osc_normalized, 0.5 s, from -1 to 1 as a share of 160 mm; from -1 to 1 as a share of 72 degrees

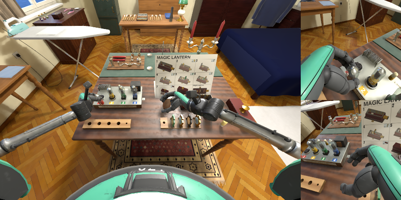R 403 -65 206, 1 74 -67, 100 -2 -1, 52, tips 15 13 124, 24 80 125, 6 80 125, -10 40 66, -21 39 60. L 494 307 159, 66 -27 -71, -38 -93 0, 25, tips 15 -26 124, 23 -64 125, 6 -66 125, -9 -41 57, -21 -41 52. Base. Head 0 50. Camera 88 0 641, 62 0 -78, 0 -100 0

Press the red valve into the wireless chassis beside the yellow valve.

[0.000, 0.000, 0.000, 0.000, 0.000, 0.000, -0.09, 0.000, 0.000, 0.000, 0.000, 0.000, 0.000, 0.000, 0.000, 0.000, 0.000, 0.000, 0.000, 0.000, 0.000, 0.000, 0.471, 0.228, 0.005, 0.000, -0.002, -0.142, 0.79, 0.000, 0.000, 0.000, 0.000, 0.000, 0.000, 0.000, 0.000, 0.000, -0.002, -0.007, -0.004, -0.002, -0.006, -0.007, 0.000, 0.000, 0.000, 0.000, 0.000]
